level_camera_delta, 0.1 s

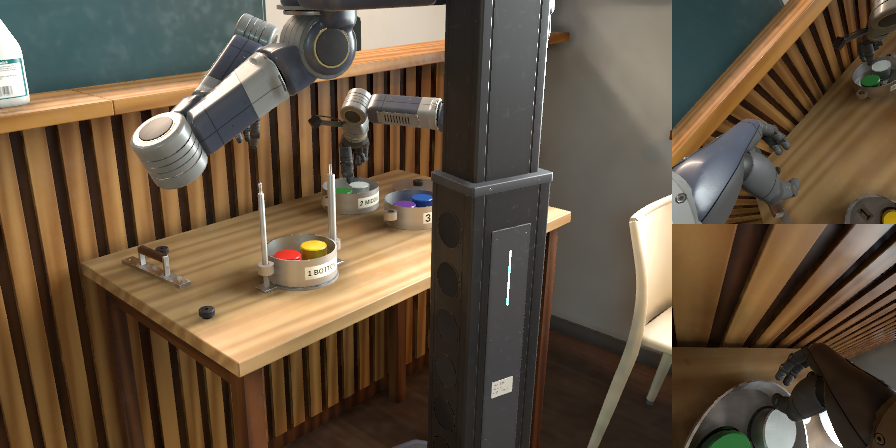R 21 520 1796, 0 100 1, -6 -1 100, 18, tips 15 30 124, 23 63 125, 6 63 125, -10 40 66, -21 39 60. L -185 320 1397, 0 100 0, 45 0 -89, 44, tips 15 -17 124, 24 -76 125, 6 -76 125, -10 -40 66, -22 -39 59. Base. Camera 579, -1 34 94, 100 2 0

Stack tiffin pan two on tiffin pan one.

R500508500500500500501t500499499i500500500m500500500r500500500l500500500 L500500500500500500501t500500500i500500500r500500500l500500500 B500500500
